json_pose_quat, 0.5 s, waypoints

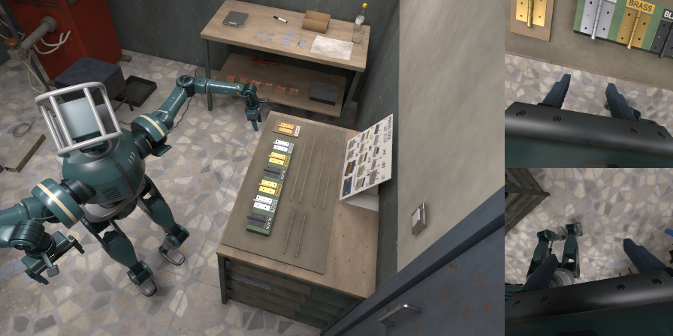R 257 -328 350, 0 0 -100, 0 -100 0, 110. L 251 699 162, 24 10 -97, 36 -93 0, 60. Base. Camera 888 -287 1317, -33 51 -79, 80 60 5
{"right": {"position": [0.257, -0.328, 0.350], "rotation": [0.000, -1.000, 0.000, 0.000], "gripper": 0.110}, "left": {"position": [0.251, 0.699, 0.162], "rotation": [0.025, -0.975, -0.181, -0.127], "gripper": 0.060}, "base": [0.000, 0.000, 0.000]}

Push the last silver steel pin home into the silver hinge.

{"done": true}
